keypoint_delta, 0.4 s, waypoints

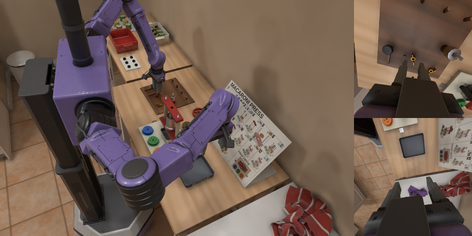R 157 717 523, -1 100 0, 90 1 44, 70. L -68 972 1113, 0 100 0, 57 0 -82, 30. Base. Camera 1825, 4 74 67, 100 -5 0

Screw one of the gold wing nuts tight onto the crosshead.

R500500500 L501545498499500501499500501 B500500500
